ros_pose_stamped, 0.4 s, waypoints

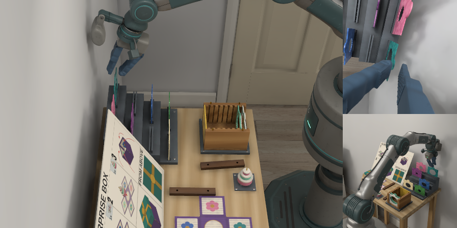R 813 124 1033, 37 3 -93, 92 7 38, 18. Camera 576 1346 2122, 3 -69 -72, -100 -7 2
pose: {position: {x: 0.8130, y: 0.1238, z: 1.0327}, orientation: {x: 0.668, y: 0.720, z: 0.140, w: 0.130}}
gripper: {position: 0.0180}

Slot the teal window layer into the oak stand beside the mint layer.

pose: {position: {x: 0.8134, y: 0.1237, z: 0.9993}, orientation: {x: 0.671, y: 0.717, z: 0.139, w: 0.130}}
